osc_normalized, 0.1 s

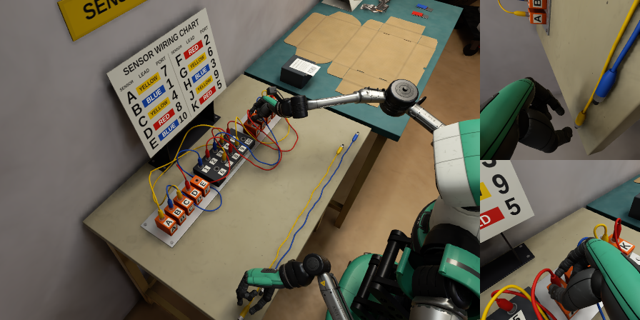R 795 -94 940, 55 41 -73, 57 -82 -4, 4, tips 15 33 124, 16 61 124, 6 44 68, -10 41 61, -21 40 57. L 457 463 894, 2 73 -68, -100 2 -1, 10, tips 15 -29 124, 15 -65 125, 6 -43 74, -10 -40 66, -22 -39 60. Base. Camera 346 692 1805, 33 -53 -78, -84 -55 2

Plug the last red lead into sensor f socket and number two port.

[-0.004, -0.001, 0.014, 0.000, 0.000, 0.000, 0.74, 0.000, 0.000, 0.000, -0.001, 0.006, -0.002, 0.000, 0.000, 0.000, 0.000, -0.005, 0.010, 0.000, 0.000, 0.000, 0.000, 0.000, 0.000, 0.000, 0.000, 0.000, 0.77, 0.000, 0.000, 0.000, 0.000, 0.000, 0.000, 0.000, 0.000, 0.000, 0.000, 0.000, 0.000, 0.000, 0.000, 0.000, 0.000, 0.000, 0.000]
